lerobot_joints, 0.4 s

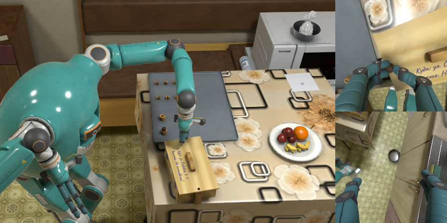R joints -18 89 92 137 113 -106 94, 285 -377 1082, 39 -1 -92, 62 -73 28, 126, tips 0 -75 146, 12 74 147, -12 74 147. L joints 97 62 -69 109 -92 92 -13, 475 173 856, -2 8 -100, 15 -99 -8, 5, tips 0 11 144, 12 -10 146, -12 -11 146. Torso joints 405. Base. Camera 775 -1070 2241, -21 69 -70, 95 32 3
{"right_j1.pos": -18.4, "right_j2.pos": 88.8, "right_j3.pos": 92.2, "right_j4.pos": 137.3, "right_j5.pos": 113.3, "right_j6.pos": -106.1, "right_j7.pos": 94.2, "right_grip.pos": 100, "right_thumb_x.pos": 0.0, "right_thumb_y.pos": -74.9, "right_thumb_z.pos": 145.6, "right_index_x.pos": 11.5, "right_index_y.pos": 73.6, "right_index_z.pos": 146.7, "right_middle_x.pos": -11.5, "right_middle_y.pos": 73.6, "right_middle_z.pos": 146.7, "left_j1.pos": 97.4, "left_j2.pos": 62.0, "left_j3.pos": -69.0, "left_j4.pos": 109.1, "left_j5.pos": -92.2, "left_j6.pos": 92.5, "left_j7.pos": -12.6, "left_grip.pos": 4, "left_thumb_x.pos": 0.0, "left_thumb_y.pos": 11.4, "left_thumb_z.pos": 144.3, "left_index_x.pos": 11.5, "left_index_y.pos": -10.2, "left_index_z.pos": 145.6, "left_middle_x.pos": -11.5, "left_middle_y.pos": -11.2, "left_middle_z.pos": 146.0, "t1.pos": 405.1, "forward.pos": 0.0, "left.pos": 0.0, "turn_left.pos": 0.0}

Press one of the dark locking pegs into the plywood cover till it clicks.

{"right_j1.pos": -18.4, "right_j2.pos": 89.1, "right_j3.pos": 92.2, "right_j4.pos": 137.1, "right_j5.pos": 113.3, "right_j6.pos": -106.0, "right_j7.pos": 94.3, "right_grip.pos": 100, "right_thumb_x.pos": 0.0, "right_thumb_y.pos": -74.9, "right_thumb_z.pos": 145.6, "right_index_x.pos": 11.5, "right_index_y.pos": 73.6, "right_index_z.pos": 146.8, "right_middle_x.pos": -11.5, "right_middle_y.pos": 73.6, "right_middle_z.pos": 146.8, "left_j1.pos": 96.7, "left_j2.pos": 61.8, "left_j3.pos": -69.4, "left_j4.pos": 108.7, "left_j5.pos": -92.9, "left_j6.pos": 91.8, "left_j7.pos": -12.9, "left_grip.pos": 0, "left_thumb_x.pos": 0.0, "left_thumb_y.pos": -11.8, "left_thumb_z.pos": 132.1, "left_index_x.pos": 11.5, "left_index_y.pos": 8.4, "left_index_z.pos": 136.8, "left_middle_x.pos": -11.5, "left_middle_y.pos": 7.9, "left_middle_z.pos": 136.9, "t1.pos": 404.8, "forward.pos": 0.0, "left.pos": 0.0, "turn_left.pos": 0.0}
